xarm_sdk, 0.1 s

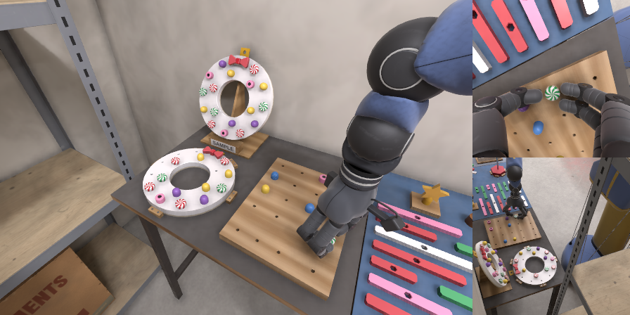R 691 -199 830, 1 0 -100, -82 57 0, 27, tips 0 -26 158, 15 24 160, -15 24 160. Base. Camera 366 -137 1263, 70 34 -62, 43 -90 -1
arm.set_servo_cartesian([691.2, -199.1, 829.9, -179.8, 0.4, -124.7])
arm.set_gripper_position(152)
arm.move_thumb(0.0, -25.7, 158.1)
arm.move_index(15.2, 23.9, 159.6)
arm.move_middle(-15.2, 24.2, 159.7)
base.move(0.0, 0.0, 0.0)

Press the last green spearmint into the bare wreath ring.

arm.set_servo_cartesian([690.7, -199.2, 826.2, -179.7, 0.6, -124.7])
arm.set_gripper_position(151)
arm.move_thumb(0.0, -25.4, 158.4)
arm.move_index(15.2, 24.2, 159.7)
arm.move_middle(-15.2, 24.1, 159.1)
base.move(0.0, 0.1, 0.0)
